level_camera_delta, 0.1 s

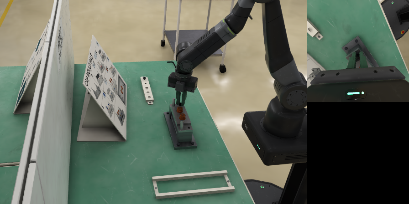R 149 827 1222, 0 100 0, 93 0 -37, 11. Base. Camera 917, 2 56 83, 100 -4 0

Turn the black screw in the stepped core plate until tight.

R500500499500499500515 B500500500
